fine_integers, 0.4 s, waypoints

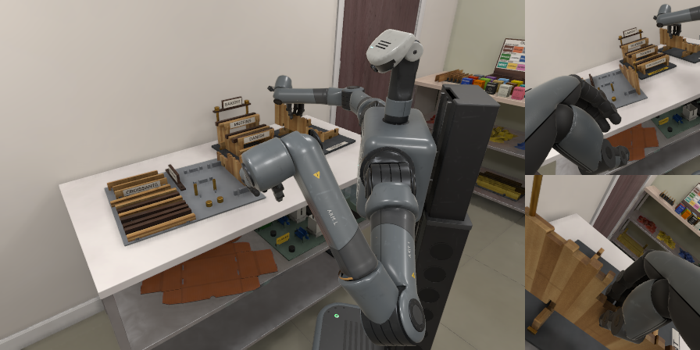R 464 -748 136, 5 -8 -100, -52 -85 4, 5, tips 17 35 123, 24 57 125, 6 56 124, -13 55 121. L 325 293 319, -18 -42 -89, -72 67 -17, 29, tips 17 -24 123, 26 -70 125, 6 -70 124, -15 -70 121. Base. Camera 165 945 728, 24 -84 -48, -97 -25 -3
46359,-74838,13578,29633,-8266,1054,524,1698,3489,12325,2440,5708,12453,560,5619,12445,-1324,5460,12118,32507,29259,31901,10572,-25565,4611,2931,1680,-2384,12330,2558,-6966,12483,560,-6964,12431,-1467,-7029,12091,0,0,0

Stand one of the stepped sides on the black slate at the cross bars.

46319,-74819,12650,29617,-8278,1056,0,2181,7234,10351,2234,3638,11478,560,4635,11893,-1327,4789,11830,32476,29313,31895,10571,-25568,4620,2907,1684,-2364,12331,2519,-6901,12480,560,-6969,12428,-1426,-7073,12086,-2,0,-3
